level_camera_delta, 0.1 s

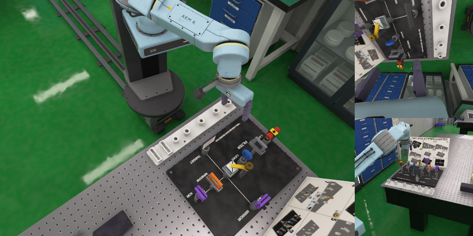R 168 612 410, 12 98 -15, -61 19 77, 72. Camera 860, 3 87 50, 100 -3 0

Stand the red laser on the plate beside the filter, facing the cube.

done
